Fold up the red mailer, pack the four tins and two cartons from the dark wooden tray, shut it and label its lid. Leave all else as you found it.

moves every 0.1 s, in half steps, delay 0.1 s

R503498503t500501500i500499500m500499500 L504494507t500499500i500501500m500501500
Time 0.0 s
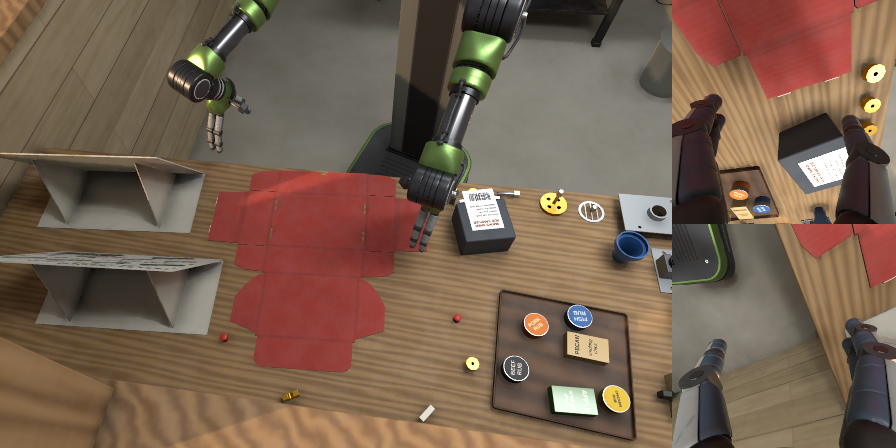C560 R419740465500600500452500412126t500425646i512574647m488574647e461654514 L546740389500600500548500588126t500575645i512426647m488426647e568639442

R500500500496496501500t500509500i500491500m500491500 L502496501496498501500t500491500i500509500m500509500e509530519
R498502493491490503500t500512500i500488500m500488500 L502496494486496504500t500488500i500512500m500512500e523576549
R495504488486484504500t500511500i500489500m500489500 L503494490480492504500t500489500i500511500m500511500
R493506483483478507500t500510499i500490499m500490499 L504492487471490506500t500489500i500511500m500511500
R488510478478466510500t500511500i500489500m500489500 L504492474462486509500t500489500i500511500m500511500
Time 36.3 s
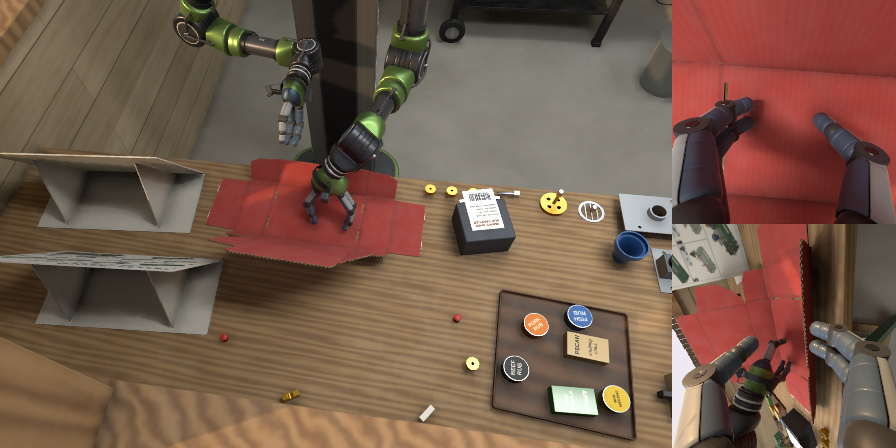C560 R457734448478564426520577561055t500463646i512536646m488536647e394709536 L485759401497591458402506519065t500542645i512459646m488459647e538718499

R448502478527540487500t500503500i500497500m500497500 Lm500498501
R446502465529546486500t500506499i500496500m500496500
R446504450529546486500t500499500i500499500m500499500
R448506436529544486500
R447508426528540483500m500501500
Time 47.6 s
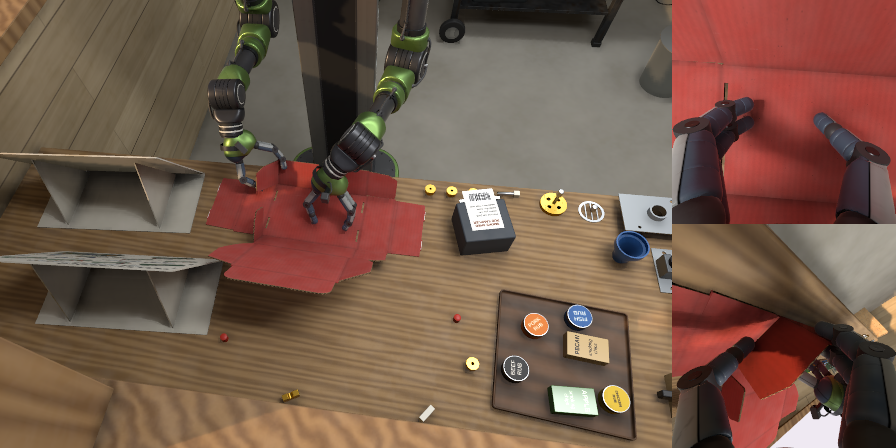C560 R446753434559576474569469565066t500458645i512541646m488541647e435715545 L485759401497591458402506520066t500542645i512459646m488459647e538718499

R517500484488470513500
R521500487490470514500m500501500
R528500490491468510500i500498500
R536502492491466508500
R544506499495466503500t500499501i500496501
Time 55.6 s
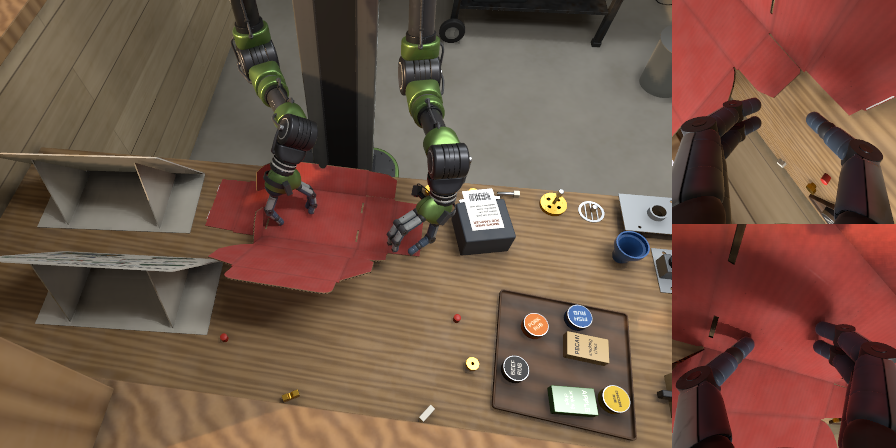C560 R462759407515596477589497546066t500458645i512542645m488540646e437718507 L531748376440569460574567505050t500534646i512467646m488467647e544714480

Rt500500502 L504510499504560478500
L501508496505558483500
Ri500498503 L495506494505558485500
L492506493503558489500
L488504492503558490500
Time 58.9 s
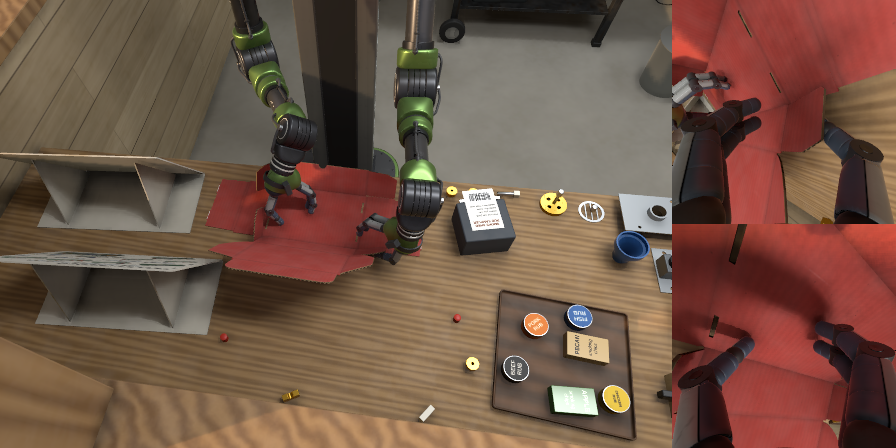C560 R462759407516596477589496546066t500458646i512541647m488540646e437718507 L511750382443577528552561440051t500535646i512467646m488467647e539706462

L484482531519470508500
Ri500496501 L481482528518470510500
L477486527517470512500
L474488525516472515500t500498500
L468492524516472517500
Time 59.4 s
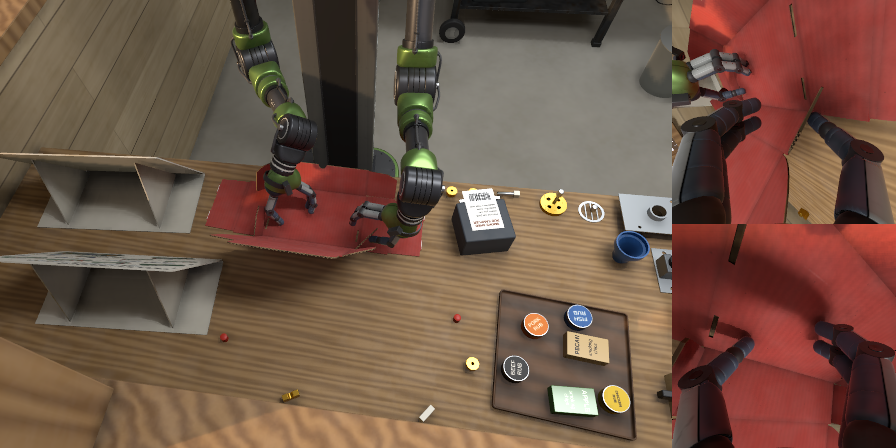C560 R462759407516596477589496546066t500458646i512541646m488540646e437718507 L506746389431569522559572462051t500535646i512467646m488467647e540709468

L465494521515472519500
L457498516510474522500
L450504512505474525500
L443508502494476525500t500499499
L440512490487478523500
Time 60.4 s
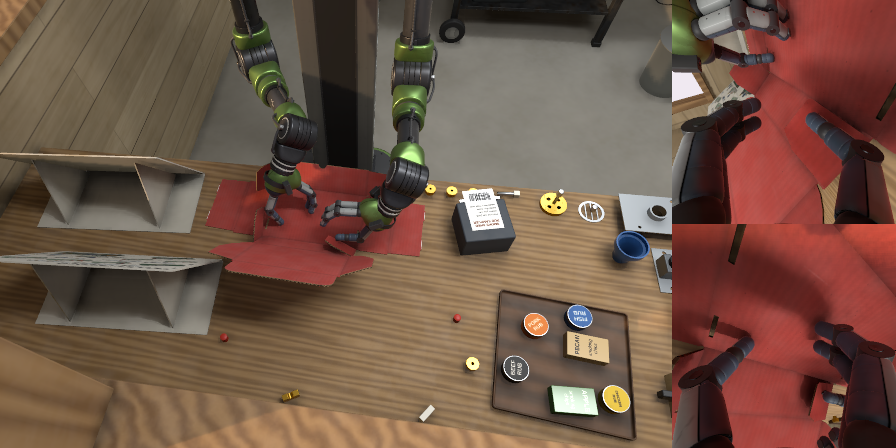C560 R462759407516596477589497546066t500458646i512541646m488540646e437718507 L490747390413549500547585476049t500533645i512467646m488467647e539714479

L567486512519522479500t500501501
L575490502511524476500
L573492493504522478500
L560492503499516483500
L544488522493508489500
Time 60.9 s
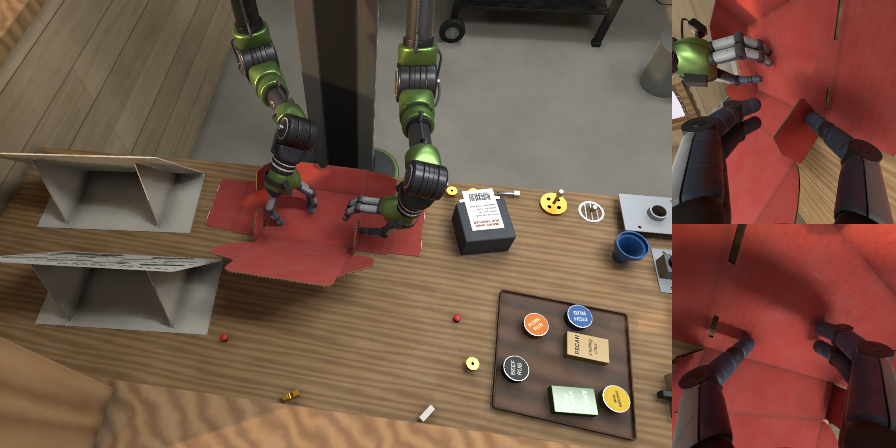C560 R462759407516596477589496546066t500458646i512541647m488540646e437718507 L506744391422561517556579474050t500534646i512467646m488467647e541711471

L534480552487500496500
L531470578484494499500
Ri500496501 L530468603479490502500
L530470616474488503500
L528476623472488504500
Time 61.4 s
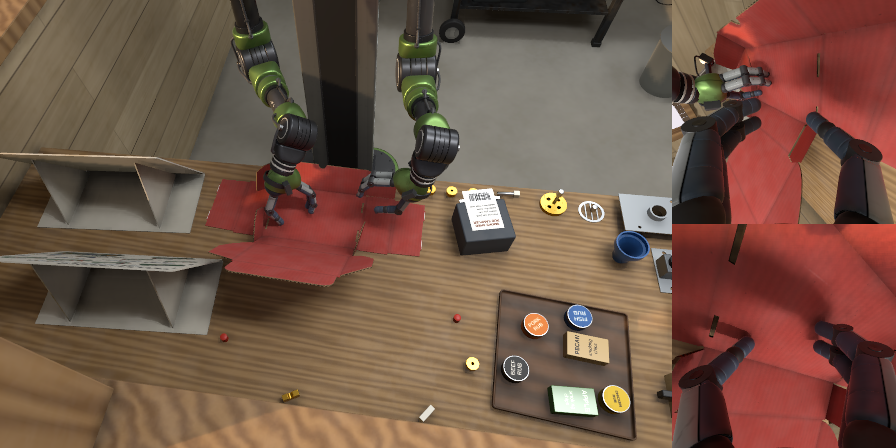C560 R462759407516596477589496546066t500458646i512541647m488540646e437718507 L513738409423564504559573465050t500534646i512467646m488467647e543718494

L525484625472488504500
Rt500501500 L521494617474488503500
L517506603476490503500
Rt500501500 L511520583482492503500
L504530562489494503500
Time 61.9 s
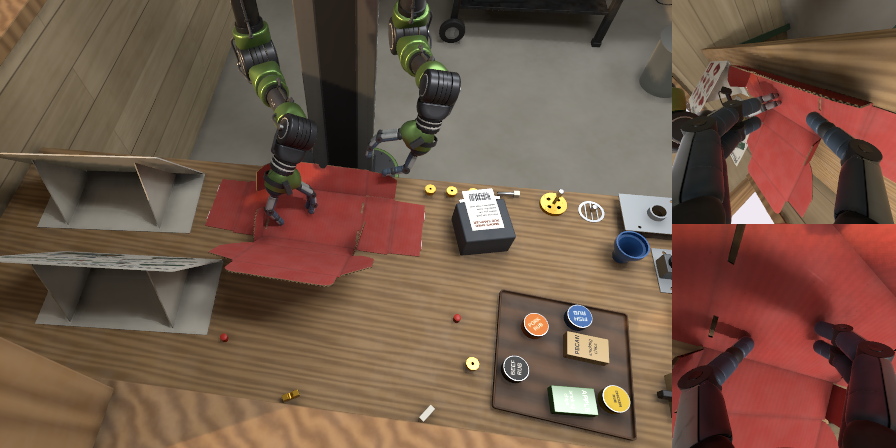C560 R462759407516596477589496546066t500457645i512541646m488540646e437718507 L518737434423561484561566456050t500534646i512467646m488467647e539716532

L500524535494496500500
hold
Ri500497501
hold
hold
hold
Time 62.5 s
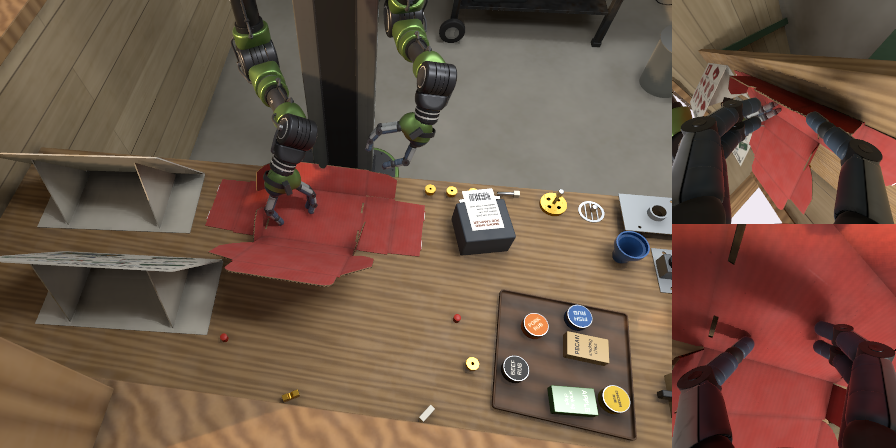C560 R462759407516596477589496546066t500458645i512541646m488540646e437718507 L518740439423561481562565456050t500534646i512467646m488467647e538714540

hold
L499504496
hold
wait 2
L498524487t500504500i500496500m500496500
L498546479499502502500t500508500i500492500m500492500
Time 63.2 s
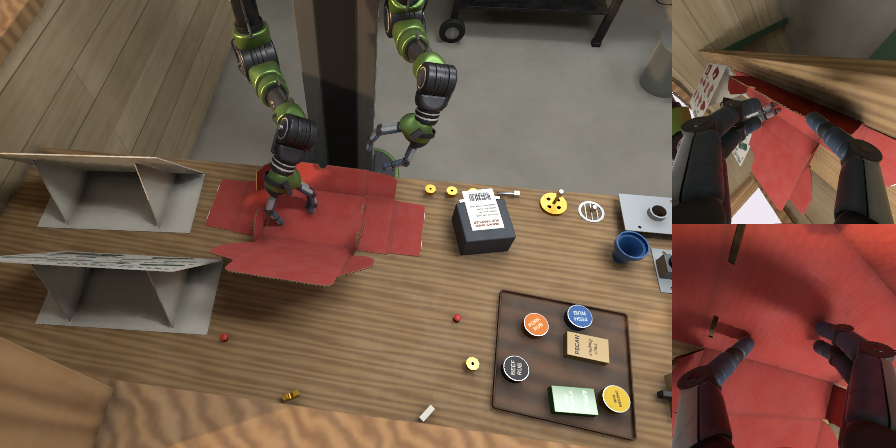C560 R462759407516596477589496546066t500458645i512541646m488540646e437718507 L518741438423561481562565456050t500534646i512467646m488467647e538714539

L496558472
Ri500497502 L495556469498502499500
L493544467493506494500
L491530466490512491500
Rt500502501 L491516466485518487500
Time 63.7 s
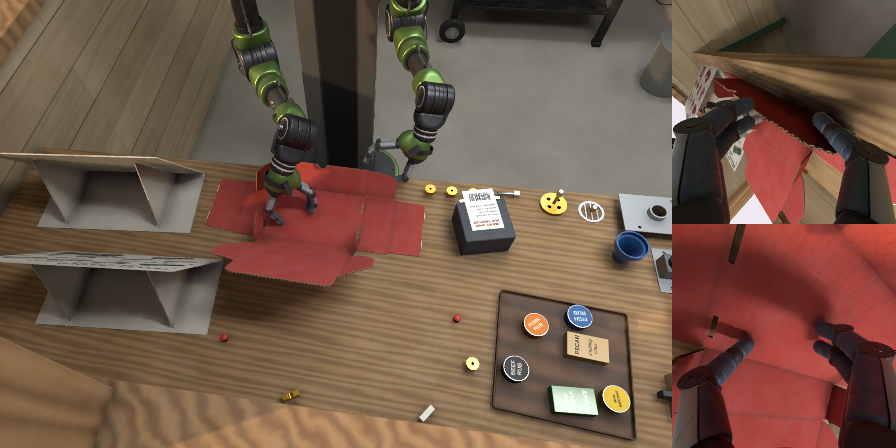C560 R462759407516596477589496546066t500458645i512541646m488540646e437718507 L517752432423561482561563452065t500541646i512460646m488460647e539715535

L491508468484522485500
L491502468480522483500
L489502467480524483500
L488504471480524483500m500505500
L485506473480526483500t500502499m500508500
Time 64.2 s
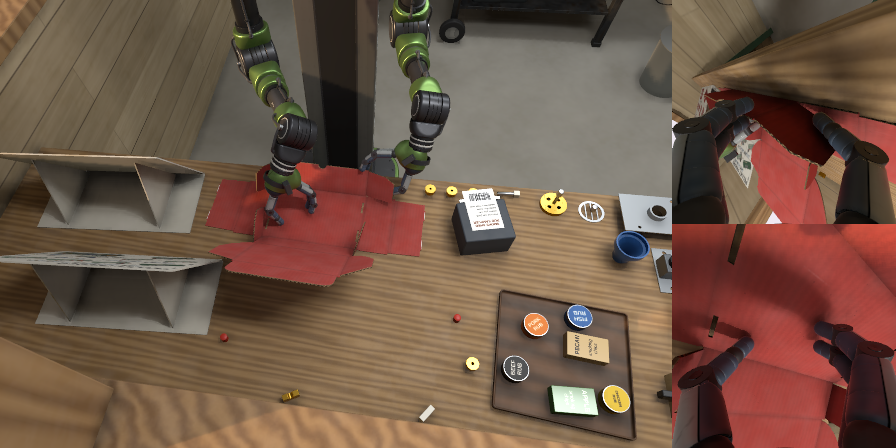C560 R462759407516596477589496546066t500457646i512540647m488540646e437718507 L516753426427567487557549434069t500541646i512459646m488451646e541717530

L484506478482526484500t500498499i500502500m500506501
L484506478480526483500t500494499i500505500m500510501
L483506480479526485500
L480508482479526485500
L477508485481526486500m500514502
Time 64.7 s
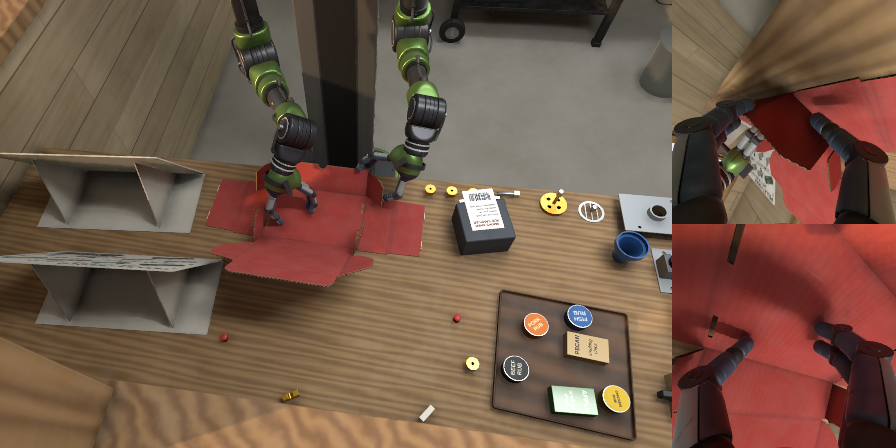C560 R462759407516596477589496546066t500457646i512540647m488540646e437718507 L513752423431572492544533416068t500537645i512459647m488443645e542717526

Rt500504500 L475508486481526486500
Ri500499501 L472510487481526486500t500501500i500504500m500514502
L468510488481526486500t500502501i500504500m500513502
L462512493483528487500t500503501i500504500
Rt500505500i500500501 L454514499486530490500m500512503
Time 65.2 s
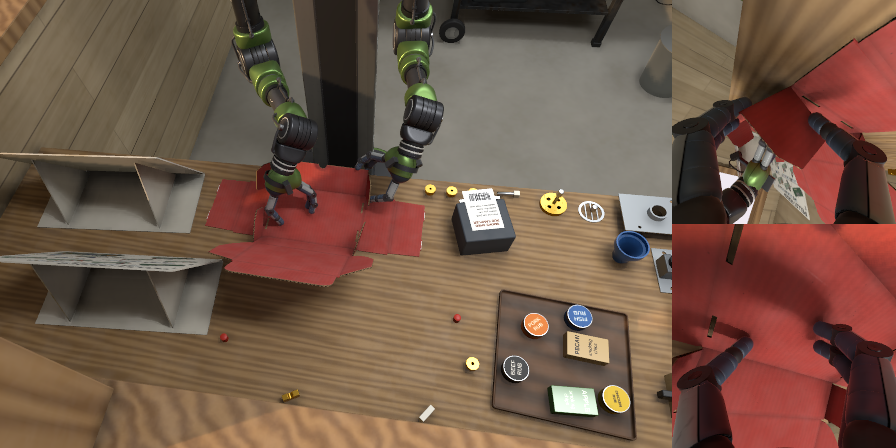C560 R463759407516596477589496546066t500456646i512540646m488540646e437718507 L510751422436577499525519405070t500537645i512457646m488442644e543718523

L455516511490530493500t500499500i500505500m500516503
Rt500505501i500499502 L457514525497532497500i500504500m500510501
Rt500503501 L464514537504530501500t500499500i500501500m500504500
R501526502 L472514537510522503500t500506500i500497500m500504500
L493504510504506501500
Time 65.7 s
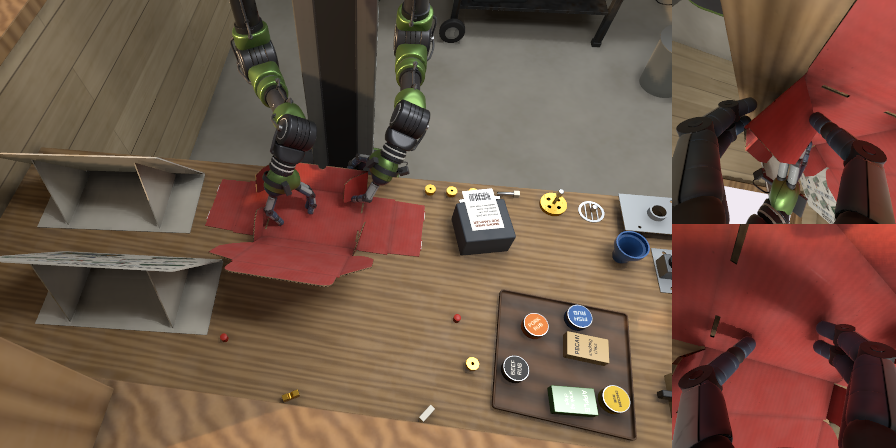C560 R462759407516596477589496546065t500459645i512542646m488540646e437718507 L500755427440579512502516401061t500537645i512463646m488456647e544718522

Ri500497502 L515492479496488499500t500506500
Rt500502501 L535488460492474498500t500504500
L550490459496468501500t500502500
Ri500496501 L558494467501466502500
L560498474503466503500t500498500
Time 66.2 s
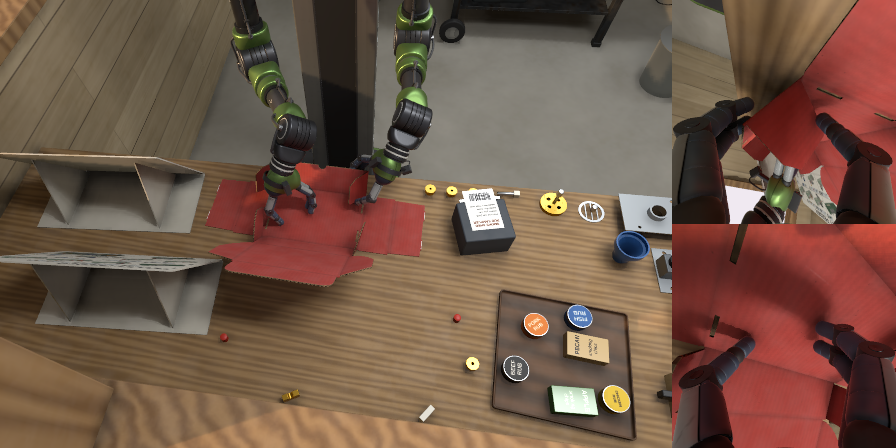C560 R462759407516596477589496546065t500459646i512542647m488540646e437718507 L506753423439579503514514402069t500545645i512460646m488458647e543718523

Rt500502500 L543500484504476501500
Lt500498500
Rt500502500 Lm500503500
Lt500499500
Lm500504499
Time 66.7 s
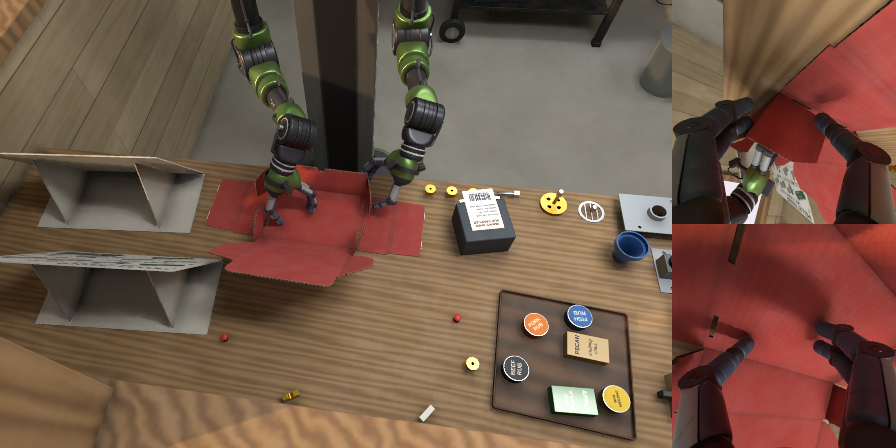C560 R462759407516596477589496546066t500458645i512541646m488540646e437718507 L513753420438578496527516405068t500543645i512460646m488457647e542718524

R499522502t500504501i500495501m500497501 L505500497
R499498502t500507499i500494500m500495500 L526492495m500504499
R499468502t500514498i500489499m500490499 L547484495m500504500
R500438500t500519496i500485498m500486498 L560480495500498492500
R501416502499500498500t500497500i500501500m500502500 L559480497499494483500m500501500
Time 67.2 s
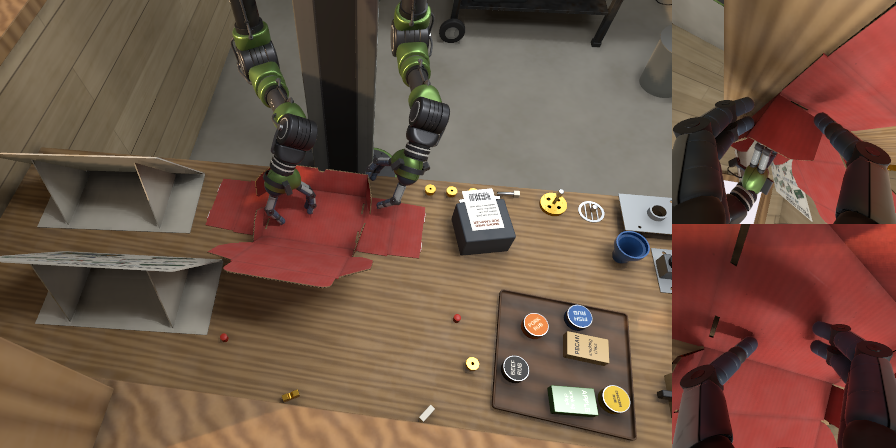C560 R462757407516596478589496546049t500467644i512534646m488533646e437718506 L518751419438579496527516405065t500543645i512460646m488460646e541718523

R502430513498498493500t500491502 L554482502499484468500m500498500
R503452524497496491500 L549482504501472456500
R505468539493484488500 L539482510498458451500
R510474551488470490500 L534480512495446453500
R512474556481452501500t500499500 L532476512484436457500
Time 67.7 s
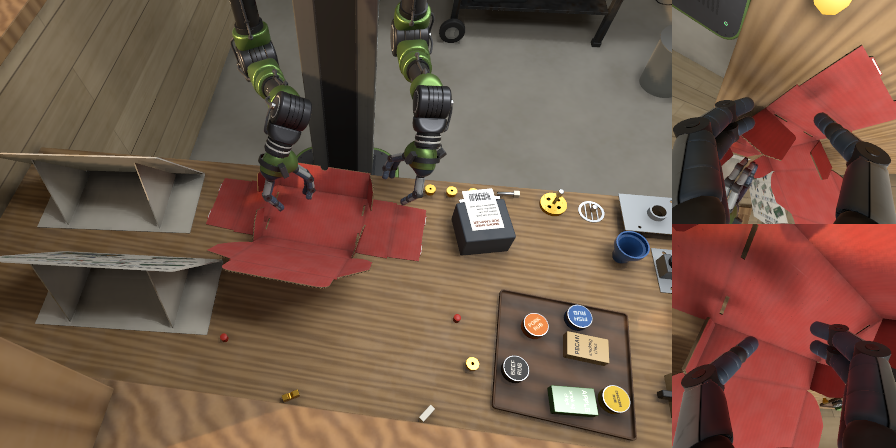C560 R463744411523594476585492551058t500462646i512537646m488537646e435719511 L530748419464592486549506413066t500543645i512459646m488459646e543717527

R515472553476440511500 L533472510470436460500
R517472547474434524500 L536466505456444459500
R516474543476436532500 L540462499446456457500
R513476539478440539500 L535460496440478450500
R513480539479444542500 L524462497440498442500
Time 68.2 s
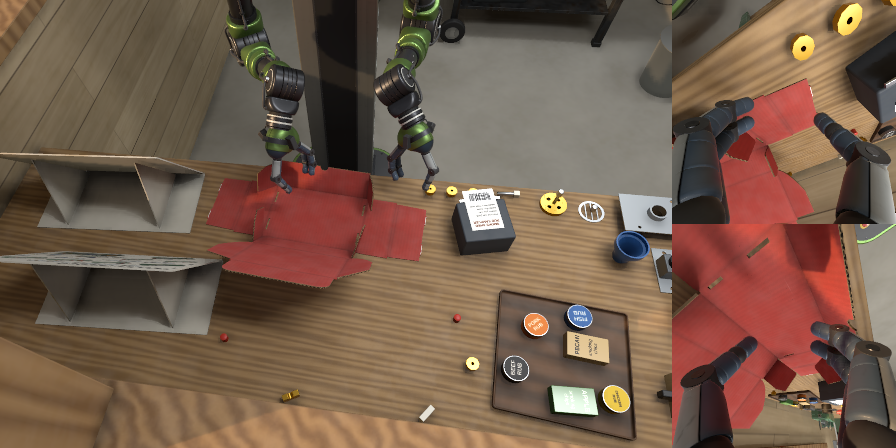C560 R467738422521593471553514584059t500461645i512537646m488537646e428718527 L539741420506588453576465445066t500542645i512459646m488459646e553715536

R512486543486452540500 L510470501451518435500
R512494550495460536500 L496484505464532431500
R512506564512474531500 L486504511480540427500
R512520577524486526500 L483522516491542426500
R511524574528498517500 L482536518499542429500
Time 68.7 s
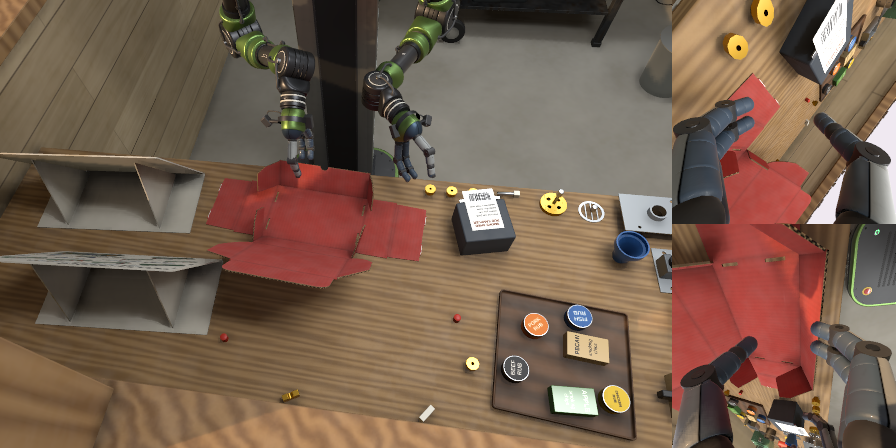C560 R469736434504596472517527595059t500461645i512537646m488537646e422717531 L541736420533559426535420452066t500542645i512459646m488459646e564710543

R507524559527504508500 L483542520506538433500
R502528528520506504500 L487542521509532442500
R499538498 L490536518510524453500
R495548475 L494522513506514473500
R493554467 L496510505
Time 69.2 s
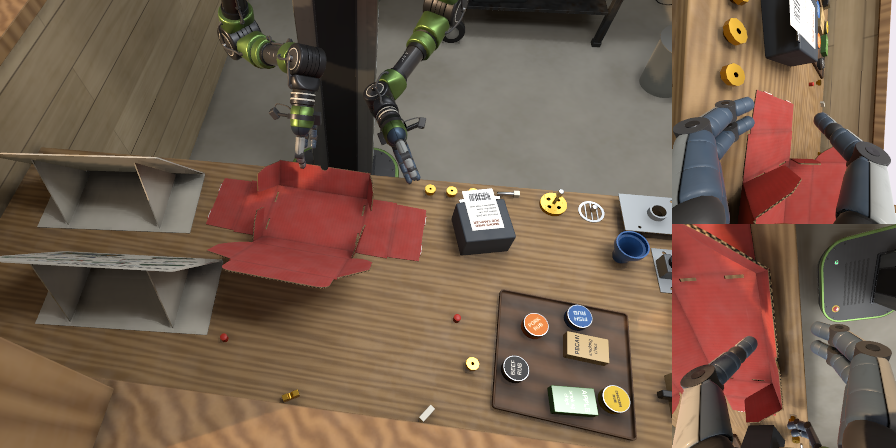C560 R470743442497599486517514597059t500461645i512537646m488537646e423718530 L538744424537546420484418445066t500542645i512459646m488459646e568708546

R492558464 L499502502501502496500
R492558464
R492558464
R491552466
R494536477
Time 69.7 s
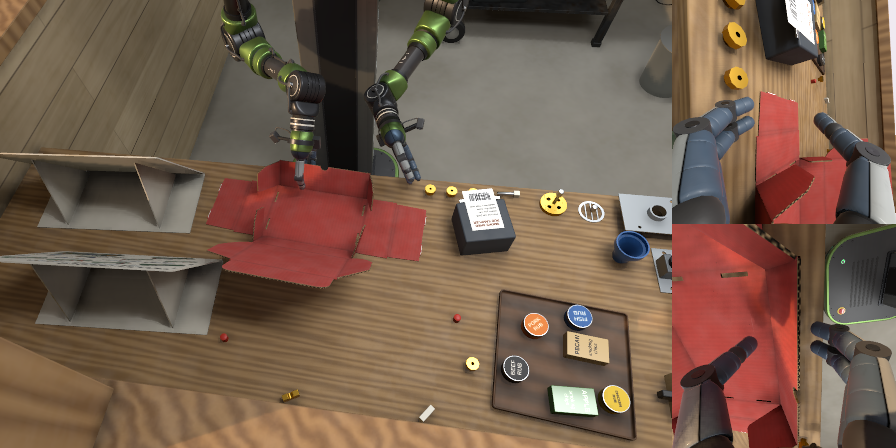C560 R468756433497599487517513598059t500461645i512537646m488537646e426718528 L538745424537546419480419445066t500542645i512459646m488459646e568708546

hold
L499500502
Rm500500501
hold
hold
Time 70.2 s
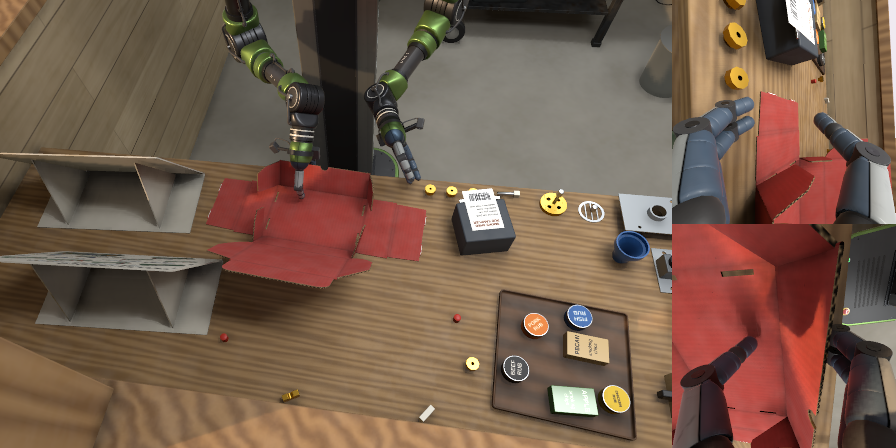C560 R468759431497599487517513598059t500461645i512538646m488537647e426718527 L538745424537546419480419445066t500542645i512459646m488459646e568708546

Rm500501501
L499498502
hold
L501498502
R499504502 L499498502
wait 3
Rt500505500i500495500m500495500
hold
Rt500505500i500495500
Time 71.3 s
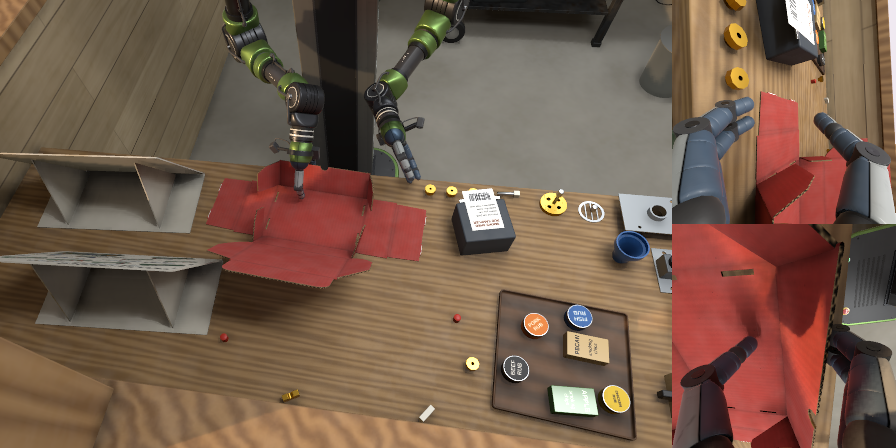C560 R468759431497599487517513598056t500463646i512535646m488537646e426718528 L538744425537546419480419445066t500542645i512459646m488459646e568708546

Rt500505500i500495500m500495500
Rt500505500i500495500m500495500
Rt500505500i500495500
Rt500505500i500495500m500496500
Rt500505500i500495500m500496500
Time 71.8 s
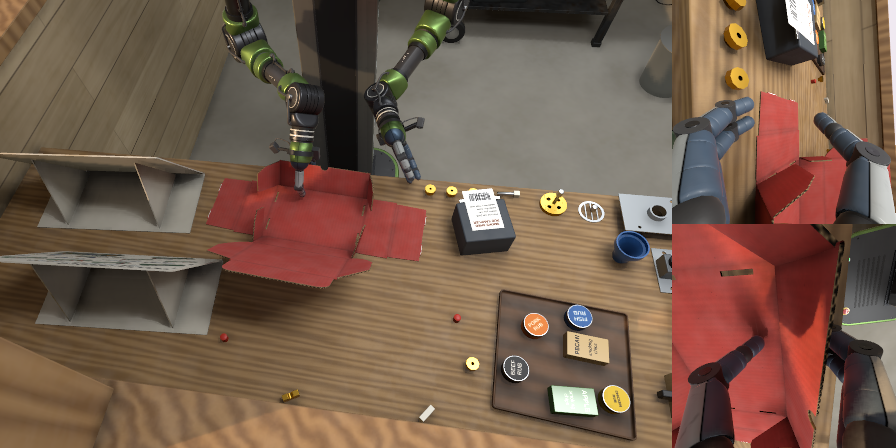C560 R468759431497599487518513598042t500471646i512528646m488532646e426718528 L538744425537546419480419445066t500542645i512459646m488459646e568708546

Rt500505500i500495500m500496500
Rt500505500i500496500m500496500
Rt500505500i500496500m500496500
Rt500505500i500496500m500496500
Rt500505500i500496500m500496500
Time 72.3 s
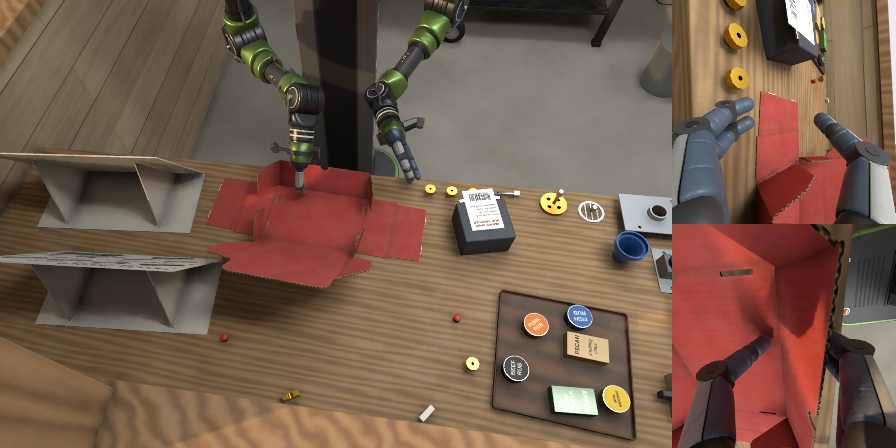C560 R468760431497599487518514598029t500478646i512522646m488527646e426718528 L538744425537546419480419445066t500542645i512459646m488459646e568708546

Rt500505500i500496500m500496500
Rt500505500i500496500m500496501
Rt500505500i500496500m500496501
Rt500505500i500496500m500496500
Rt500505500i500496500m500495500
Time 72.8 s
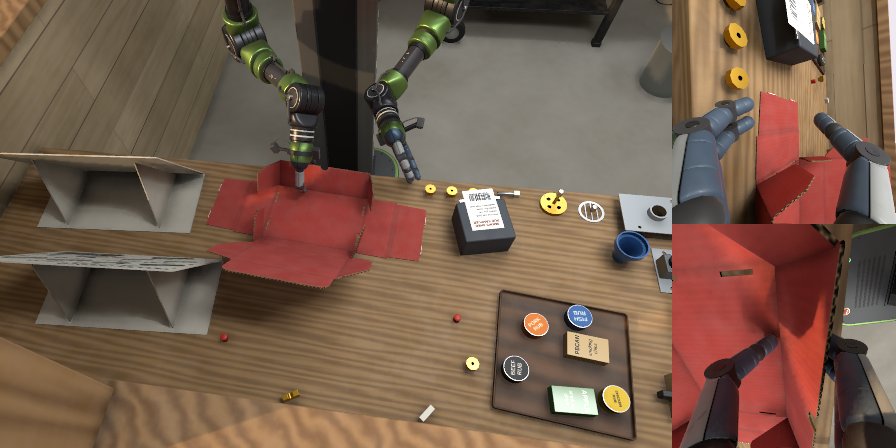C560 R468760431497599487517514597016t500486646i512516646m488521647e426718528 L538744425537546419480419445066t500542645i512459646m488459646e568708546

Rt500505500i500496500m500495500
Rt500505500i500496500m500495500
Rt500505500i500495500m500495500
Rt500501500i500495500m500495500
Rt500499500i500500499m500495500
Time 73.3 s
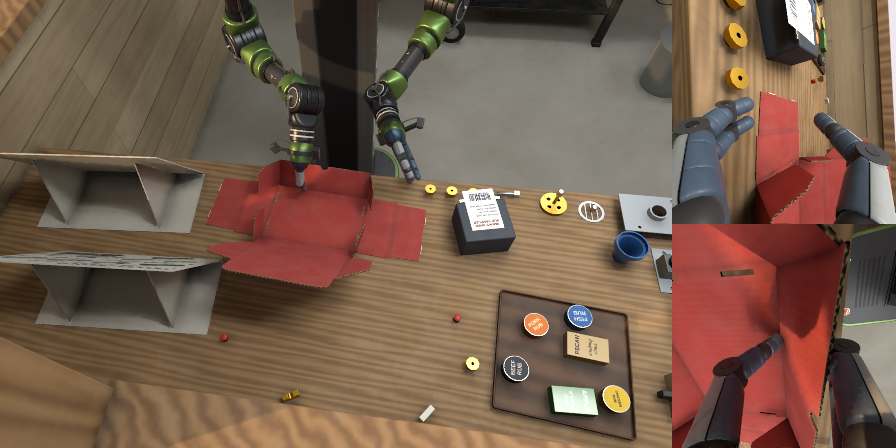C560 R468760431497599486517514597004t500492646i512511647m488514647e426718528 L538744424537546419480419445066t500542645i512459646m488459646e568708546

Ri500501500m500495500
Rm500495500
Rm500495500
Rt500506497i500496498m500496498
Rt500515493i500489496m500490495
